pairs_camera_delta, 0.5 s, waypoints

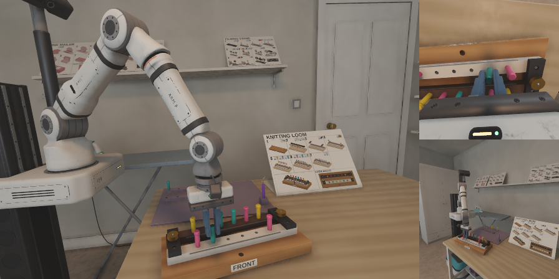R 8 238 501, 7 99 15, -96 10 -24, 14. Base. Camera 406, -6 -99 -15

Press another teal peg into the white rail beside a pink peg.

position x=+1 y=+13 z=+2 rotation rx=+0.0 ry=+0.0 rz=+0.1 grip=-14
